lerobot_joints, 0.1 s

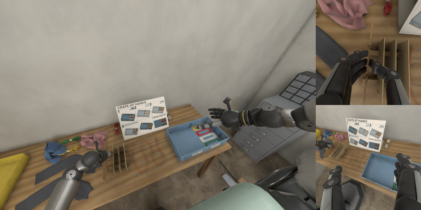R joints -4 147 -63 139 41 12 -173, 401 -394 406, 68 38 -62, 43 -90 -8, 126, tips 0 -75 145, 23 74 147, 0 74 147, -23 74 147. L joints 5 21 -17 103 -33 -70 147, 565 203 92, 50 0 -87, 1 -100 0, 0, tips 0 8 144, 23 -7 146, 0 -7 146, -23 -7 146. Torso joints 879. Base. Camera 134 -29 815, 72 -25 -64, -33 -94 0
{"right_j1.pos": -3.6, "right_j2.pos": 146.6, "right_j3.pos": -63.0, "right_j4.pos": 139.3, "right_j5.pos": 41.0, "right_j6.pos": 11.9, "right_j7.pos": -172.6, "right_grip.pos": 100, "right_thumb_x.pos": 0.0, "right_thumb_y.pos": -75.3, "right_thumb_z.pos": 145.1, "right_index_x.pos": 23.0, "right_index_y.pos": 73.6, "right_index_z.pos": 146.7, "right_middle_x.pos": 0.0, "right_middle_y.pos": 73.6, "right_middle_z.pos": 146.7, "right_ring_x.pos": -23.0, "right_ring_y.pos": 73.6, "right_ring_z.pos": 146.7, "left_j1.pos": 5.3, "left_j2.pos": 21.3, "left_j3.pos": -17.3, "left_j4.pos": 103.3, "left_j5.pos": -32.8, "left_j6.pos": -69.9, "left_j7.pos": 146.8, "left_grip.pos": 0, "left_thumb_x.pos": 0.0, "left_thumb_y.pos": 7.6, "left_thumb_z.pos": 143.8, "left_index_x.pos": 23.0, "left_index_y.pos": -7.1, "left_index_z.pos": 146.1, "left_middle_x.pos": 0.0, "left_middle_y.pos": -7.1, "left_middle_z.pos": 146.1, "left_ring_x.pos": -23.0, "left_ring_y.pos": -7.0, "left_ring_z.pos": 146.1, "t1.pos": 878.5, "forward.pos": 0.0, "left.pos": 0.0, "turn_left.pos": 0.0}

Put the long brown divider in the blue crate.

{"right_j1.pos": -3.7, "right_j2.pos": 146.4, "right_j3.pos": -62.9, "right_j4.pos": 139.2, "right_j5.pos": 40.9, "right_j6.pos": 11.8, "right_j7.pos": -172.7, "right_grip.pos": 100, "right_thumb_x.pos": 0.0, "right_thumb_y.pos": -75.3, "right_thumb_z.pos": 145.1, "right_index_x.pos": 23.0, "right_index_y.pos": 73.6, "right_index_z.pos": 146.8, "right_middle_x.pos": 0.0, "right_middle_y.pos": 73.6, "right_middle_z.pos": 146.8, "right_ring_x.pos": -23.0, "right_ring_y.pos": 73.6, "right_ring_z.pos": 146.8, "left_j1.pos": 2.8, "left_j2.pos": 14.4, "left_j3.pos": -7.0, "left_j4.pos": 108.5, "left_j5.pos": -41.1, "left_j6.pos": -76.1, "left_j7.pos": 144.0, "left_grip.pos": 0, "left_thumb_x.pos": 0.0, "left_thumb_y.pos": -15.0, "left_thumb_z.pos": 131.0, "left_index_x.pos": 23.0, "left_index_y.pos": 5.5, "left_index_z.pos": 140.6, "left_middle_x.pos": 0.0, "left_middle_y.pos": 5.4, "left_middle_z.pos": 140.6, "left_ring_x.pos": -23.0, "left_ring_y.pos": 5.4, "left_ring_z.pos": 140.7, "t1.pos": 879.3, "forward.pos": 0.0, "left.pos": -0.1, "turn_left.pos": 0.0}
